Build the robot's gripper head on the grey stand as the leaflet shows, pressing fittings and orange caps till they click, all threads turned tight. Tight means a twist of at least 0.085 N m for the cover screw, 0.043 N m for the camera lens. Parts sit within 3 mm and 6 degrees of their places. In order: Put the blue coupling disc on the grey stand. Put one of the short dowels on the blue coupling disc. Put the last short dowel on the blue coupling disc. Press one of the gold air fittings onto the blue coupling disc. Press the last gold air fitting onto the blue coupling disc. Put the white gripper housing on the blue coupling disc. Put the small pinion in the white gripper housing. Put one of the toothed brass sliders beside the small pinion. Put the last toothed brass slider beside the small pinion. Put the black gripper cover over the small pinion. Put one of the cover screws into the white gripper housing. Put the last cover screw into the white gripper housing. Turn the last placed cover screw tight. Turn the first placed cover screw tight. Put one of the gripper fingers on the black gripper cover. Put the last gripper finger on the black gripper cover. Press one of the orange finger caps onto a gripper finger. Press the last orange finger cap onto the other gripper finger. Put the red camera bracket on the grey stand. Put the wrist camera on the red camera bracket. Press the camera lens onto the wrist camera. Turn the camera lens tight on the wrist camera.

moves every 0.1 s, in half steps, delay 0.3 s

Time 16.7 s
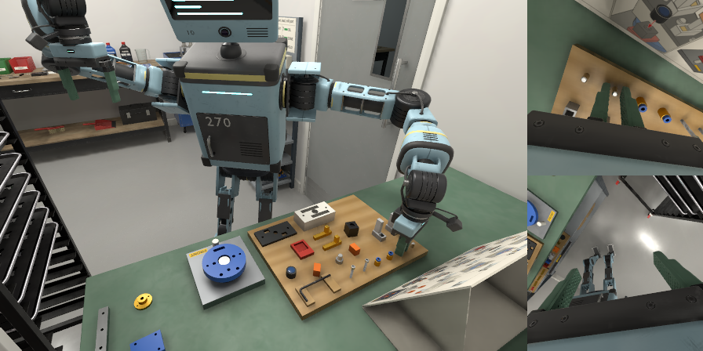C532 R395549425500600500402500519110e348530475 L597643387501600501426501433017e612566458

L500498500
L500494500
L500488500
L500482500
L500476500
L500478500
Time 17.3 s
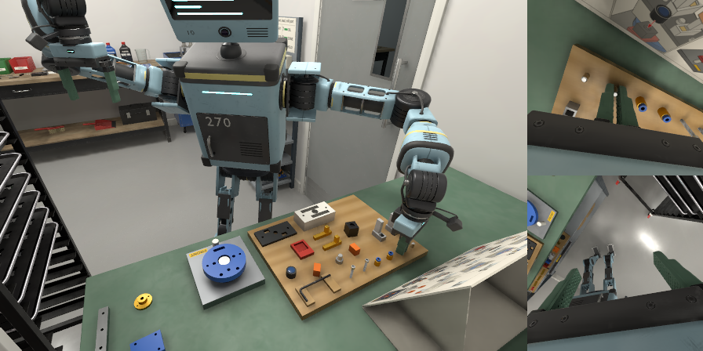C532 R395549425500600500402500519110e348530475 L597643387501600501426501433006e612566458

L500484500
L500492500
hold
hold
L483482496
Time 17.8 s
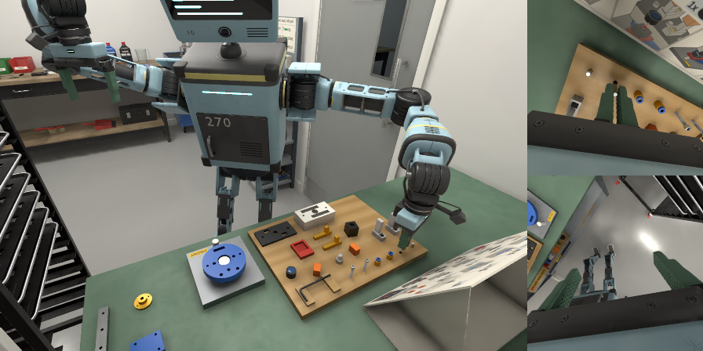C532 R395549425500600500402500519110e348530475 L597638387501600501426501433006e613565460

L461466494
L431466490e489486476
L405474488e480484461
L393482486
L392488485
